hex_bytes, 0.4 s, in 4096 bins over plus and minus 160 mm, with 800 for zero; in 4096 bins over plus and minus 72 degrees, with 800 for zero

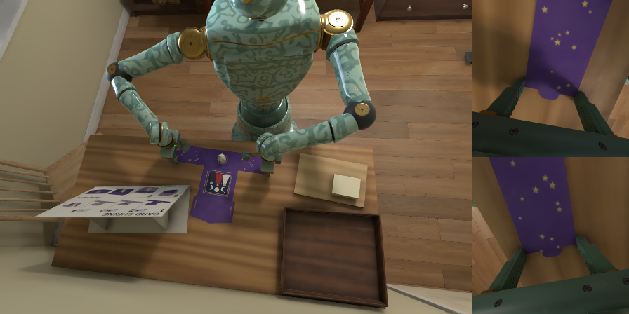R -368 984 364, 0 100 0, -18 0 -98, 78. L 21 984 293, 0 100 -1, 18 0 98, 78. Base. Camera 996, -11 94 32, 99 12 0

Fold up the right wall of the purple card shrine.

7FE8027D48008008005238088127D680080080051E800800800
